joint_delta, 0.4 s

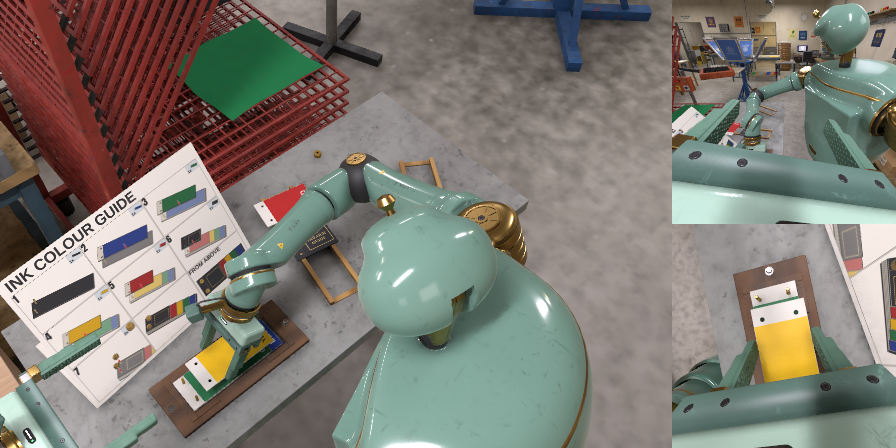R joints 75 27 -82 111 -140 80 -9, 445 13 56, 17 42 -89, 93 -37 1, 69. L joints 73 60 -34 96 -50 106 -101, 388 229 439, -35 -93 -7, -90 36 -23, 110. Torso joints 312. Base. Camera 8 410 1201, 27 -53 -80, -89 -45 0

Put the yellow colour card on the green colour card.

R501483498488497497499490 L499500500500500500500500 B500500500
